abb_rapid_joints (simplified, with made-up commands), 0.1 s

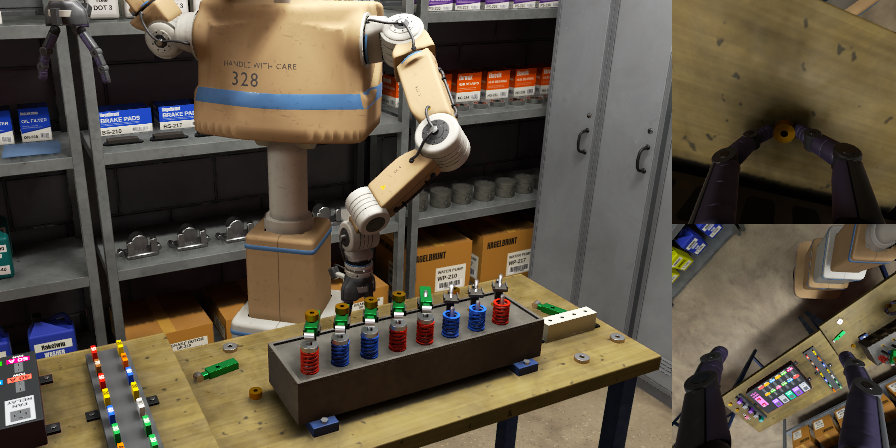R joints -12 146 31 111 -71 53 53, 311 -356 1362, 0 0 -100, 0 100 0, 126, tips 0 -74 146, 0 74 147. L joints 53 29 -109 83 -48 -28 109, 272 243 819, 0 0 -100, -87 49 0, 21, tips 0 19 147, 0 -18 147. Torso joints 705. Base. Camera 1574 528 1582, -91 -23 -35, -25 97 0
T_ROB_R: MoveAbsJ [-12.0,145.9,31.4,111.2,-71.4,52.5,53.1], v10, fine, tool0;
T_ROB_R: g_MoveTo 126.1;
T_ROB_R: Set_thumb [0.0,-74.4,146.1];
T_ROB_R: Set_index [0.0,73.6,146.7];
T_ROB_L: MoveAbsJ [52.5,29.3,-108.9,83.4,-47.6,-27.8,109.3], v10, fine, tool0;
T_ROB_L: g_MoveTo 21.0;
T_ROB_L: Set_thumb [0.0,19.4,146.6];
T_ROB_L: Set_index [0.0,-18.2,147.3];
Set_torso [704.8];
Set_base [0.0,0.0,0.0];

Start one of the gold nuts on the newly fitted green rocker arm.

T_ROB_L: MoveAbsJ [52.6,29.4,-108.9,83.7,-47.7,-27.9,109.5], v20, fine, tool0;
T_ROB_L: g_MoveTo 3.7;
T_ROB_L: Set_thumb [0.0,-0.8,137.1];
T_ROB_L: Set_index [0.0,11.8,131.8];
Set_base [0.0,-0.1,0.0];
